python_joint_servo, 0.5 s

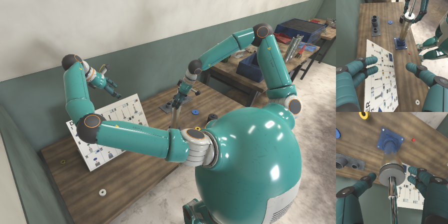R joints 151 34 -121 106 -51 39 125, 422 58 301, 20 21 -96, -65 76 3, 70, tips 0 -44 145, 12 43 147, -12 43 147. L joints 91 88 -59 70 -44 96 -162, 495 368 410, 5 -64 -77, -100 -8 1, 57, tips 0 37 136, 12 -37 137, -12 -37 137. Torso joints 463. Base. Camera -243 507 921, 65 -38 -66, -47 -88 5
right.servo_j([2.631, 0.600, -2.107, 1.852, -0.884, 0.683, 2.185])
right.gripper.move(0.070)
right.move_thumb(0.000, -0.044, 0.145)
right.move_index(0.012, 0.043, 0.147)
right.move_middle(-0.012, 0.043, 0.147)
left.servo_j([1.589, 1.534, -1.037, 1.215, -0.762, 1.683, -2.832])
left.gripper.move(0.057)
left.move_thumb(0.000, 0.037, 0.136)
left.move_index(0.012, -0.037, 0.137)
left.move_middle(-0.012, -0.037, 0.137)
torso.move(0.463)
base.move(0.000, 0.000, 0.000)

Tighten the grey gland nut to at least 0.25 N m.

right.servo_j([2.231, 0.707, -1.720, 1.632, -0.869, 1.060, 0.949])
right.gripper.move(0.071)
right.move_index(0.012, 0.043, 0.146)
left.servo_j([1.586, 1.532, -1.039, 1.213, -0.763, 1.683, -2.834])
